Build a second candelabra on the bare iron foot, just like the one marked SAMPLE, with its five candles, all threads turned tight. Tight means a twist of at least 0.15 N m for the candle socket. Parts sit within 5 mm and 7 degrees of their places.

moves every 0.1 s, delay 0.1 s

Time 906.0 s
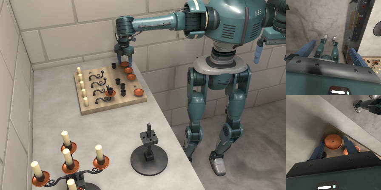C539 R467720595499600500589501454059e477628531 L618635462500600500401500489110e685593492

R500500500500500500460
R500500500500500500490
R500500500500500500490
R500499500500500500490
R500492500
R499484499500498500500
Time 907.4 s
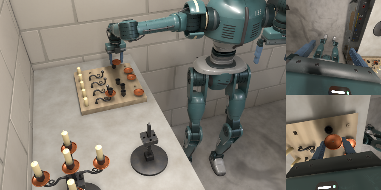C539 R454708582496600501588503547054e481626516 L618635462500600500401500489110e685593492

R482497481500464502500
R487498486500474501500
R494499493500487501500
R498499498499496500500
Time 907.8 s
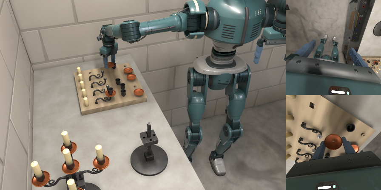C539 R446707573494600498549504587054e483625513 L618635462500600500401500489110e685593492

R500499500
hold
hold
hold
hold
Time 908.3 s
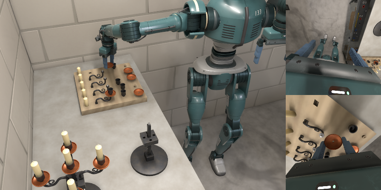C539 R445707572494600497546505589054e483625513 L618635462500600500401500489110e685593492

R495501496
R489503492501500500500
R485503490
R485503489
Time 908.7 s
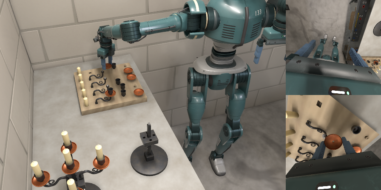C539 R442707570494600498546504589054e483625513 L618635462500600500401500489110e685593492

R487502490500500501500
R489502493
R494501496
R498500499
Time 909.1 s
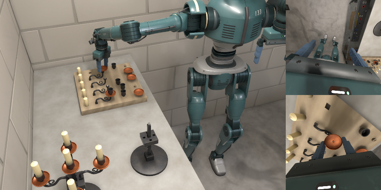C539 R437708566494600498546504589054e483625513 L618635462500600500401500489110e685593492

hold
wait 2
R501501500
R501501500500500499500
R500502500
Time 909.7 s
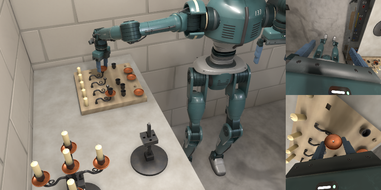C539 R436709566494600498546504589054e483625513 L618635462500600500401500489110e685593492

R500504500
R500505500
R500504500
R500504500
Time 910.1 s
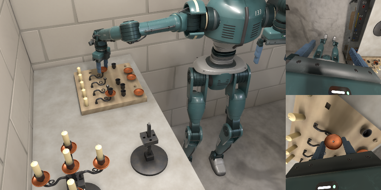C539 R436710566494600498546504589054e483625514 L618635462500600500401500489110e685593492

R500504500
R500504500
R500504500
R500500500
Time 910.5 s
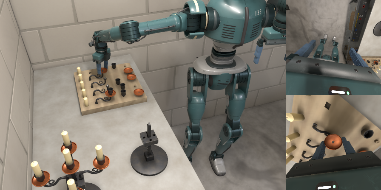C539 R436712566494600498546504589054e482626514 L618635462500600500401500489110e685593492

hold
hold
hold
hold
hold
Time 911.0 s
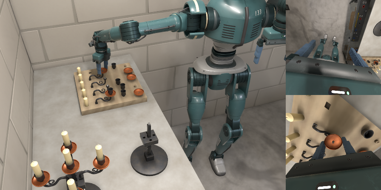C539 R436712566494600498546504589054e482626514 L618635462500600500401500489110e685593492

R500500500500500500512
hold
hold
hold
hold
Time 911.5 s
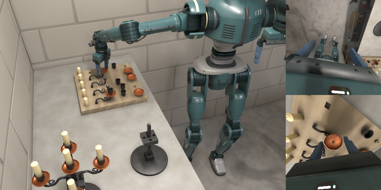C539 R436712566494600498546504589066e482626514 L618635462500600500401500489110e685593492

R500494500
R501485500
R504481505500493499500
R507481512500482499500
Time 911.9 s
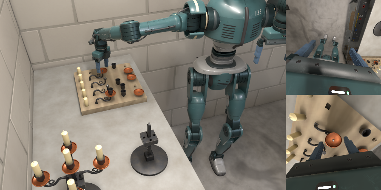C539 R437708566494600498545504589066e483625513 L618635462500600500401500489110e685593492

R513489524500472499500
R519500534501464498500
R521506538502462498500
R520507536502464498500
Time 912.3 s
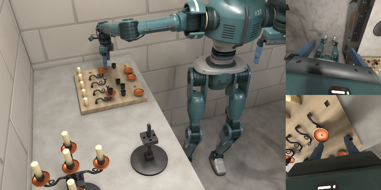C539 R443705578498600498501502600066e481625517 L618635462500600500401500489110e685593492

R517505530502471499500
R512504521501479500500
R506502511501487500500
R502501504
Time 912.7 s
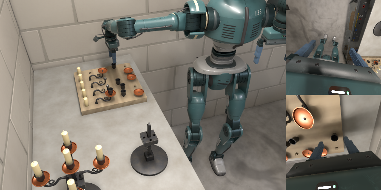C539 R450707589500600500462500593066e478626525 L618635462500600500401500489110e685593492

hold
hold
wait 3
R500508500500500500474
R500517500
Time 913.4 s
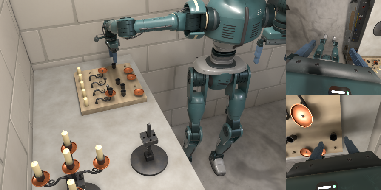C539 R450707590500600500461500592066e478626525 L618635462500600500401500489110e685593492

R499521500
R500521500
R500519500
R500516500
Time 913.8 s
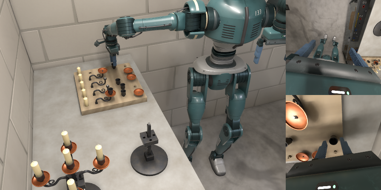C539 R450715590500600500461500592040e477627529 L618635462500600500401500489110e685593492

R500509500
hold
hold
R500500500500500500460
hold
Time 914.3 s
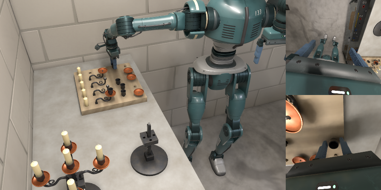C539 R450720590500600500460500592040e477628531 L618635462500600500401500489110e685593492

hold
hold
hold
hold
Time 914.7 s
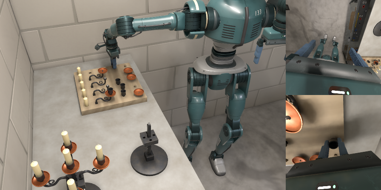C539 R450720590500600500460500592028e477628531 L618635462500600500401500489110e685593492

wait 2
R500499500
R500494500
R500487500500498500500
R498479495500489500500
R495474489501478501500
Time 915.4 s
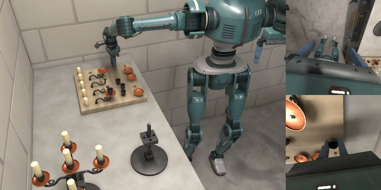C539 R450716590500600500457500590028e477627529 L618635462500600500401500489110e685593492

R490475480501467501500
R487479473501460501500
R486481470501457502500e510496475
R486482470500457502500e510499477
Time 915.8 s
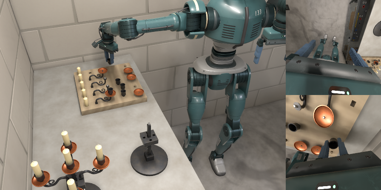C539 R445705580497600501417497556028e480625519 L618635462500600500401500489110e685593492

R487488474500459502500e507498485
R490495479500463502500
R494503487499471501500
R497508494499479501500
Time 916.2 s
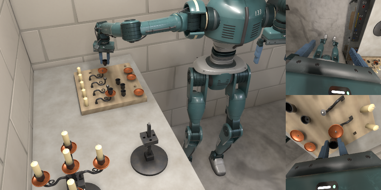C539 R440701569495600499400495500028e484624512 L618635462500600500401500489110e685593492

R499507499500489501500
hold
hold
hold
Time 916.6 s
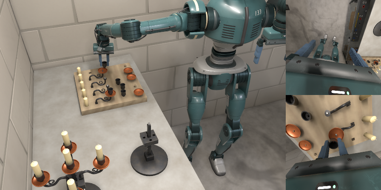C539 R440703568494600498401494486028e484623512 L618635462500600500401500489110e685593492

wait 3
R497502497
R494505494
R493505494
R494504495
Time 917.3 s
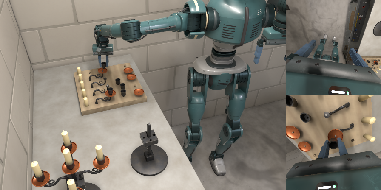C539 R438704567494600498401494487028e484624512 L618635462500600500401500489110e685593492

R496502497500500501500
hold
hold
R500500500
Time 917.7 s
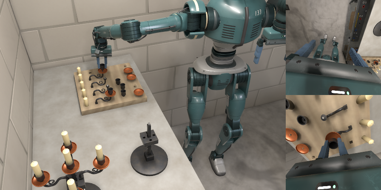C539 R436705566493600498401493487028e484624512 L618635462500600500401500489110e685593492

R500502500
R500504500501500500500
R500505500
R500505499
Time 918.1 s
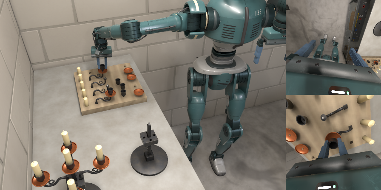C539 R436707566493600499401493486028e483624512 L618635462500600500401500489110e685593492

R500505500
R500504500
R500500500
hold
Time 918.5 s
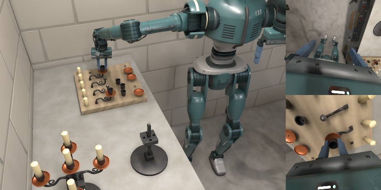C539 R436708566493600499401493486028e483624513 L618635462500600500401500489110e685593492

hold
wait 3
R500500500498524499500
R500500500497547499500
R500500501497555499500
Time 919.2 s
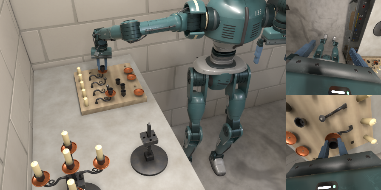C539 R436708566494600499400494501028e483624513 L618635462500600500401500489110e685593492

R500500501497556499500
R500500500497557499500
R500500500497556499500
R500500500497556499500
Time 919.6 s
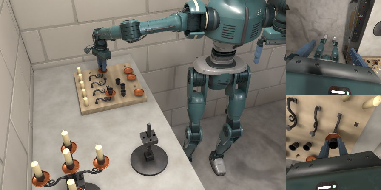C539 R436708566494600499435497576028e483624513 L618635462500600500401500489110e685593492

R500500501497555500500
R500500501497556500500
R500500501497556499500
R500500501497556499500e500505499
